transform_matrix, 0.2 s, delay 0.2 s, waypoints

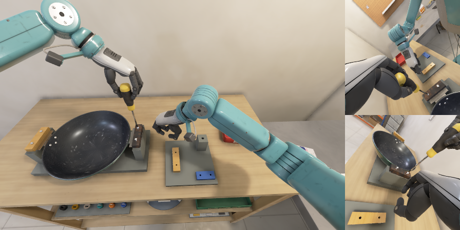R 457 1 142, 0 0 -100, 49 87 0, 6, tips 17 32 106, 18 63 108, 6 43 75. L 510 119 302, 0 0 -100, 4 100 0, 23, tips 16 -26 125, 24 -64 126, 6 -63 125. Base. Head -3 46. Camera 146 -4 573, 70 -4 -72, -5 -100 0
right matrix: -0.874 0.487 0.000 0.457 0.487 0.874 -0.003 0.001 -0.001 -0.002 -1.000 0.142; gripper: 0.006; thumb: 0.017 0.032 0.106; index: 0.018 0.063 0.108; middle: 0.006 0.043 0.075
left matrix: -0.999 0.039 0.003 0.510 0.039 0.999 -0.002 0.119 -0.003 -0.002 -1.000 0.302; gripper: 0.023; thumb: 0.016 -0.026 0.125; index: 0.024 -0.064 0.126; middle: 0.006 -0.063 0.125
base: 0.000 0.000 0.000
head: -0.051 0.798

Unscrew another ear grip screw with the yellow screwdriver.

right matrix: -0.873 0.487 0.000 0.457 0.487 0.873 -0.003 0.000 -0.001 -0.002 -1.000 0.142; thumb: 0.017 0.031 0.107; index: 0.018 0.062 0.108
left matrix: -0.986 0.167 0.004 0.510 0.167 0.986 0.003 0.118 -0.004 0.003 -1.000 0.302; gripper: 0.008; thumb: 0.018 -0.047 0.118; index: 0.022 -0.052 0.122; middle: 0.006 -0.055 0.122
base: 0.000 -0.001 0.000
head: -0.062 0.797
